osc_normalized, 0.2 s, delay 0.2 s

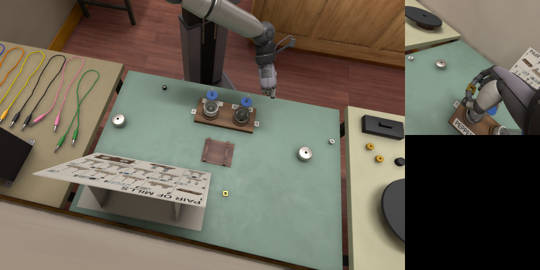R 539 -75 193, 19 29 -94, 84 -55 0, 7, tips 14 25 90, 15 51 92, 5 37 54, -8 31 50. Base. Camera 849 -522 897, -36 20 -91, 46 89 2

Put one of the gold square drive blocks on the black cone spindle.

[-0.040, -0.114, -0.025, 0.000, 0.000, 0.000, 1.00, 0.000, 0.000, 0.000, 0.000, 0.000, 0.000, 0.000, 0.000, 0.000, 0.000, 0.000, 0.000, 0.000, 0.000, 0.000]
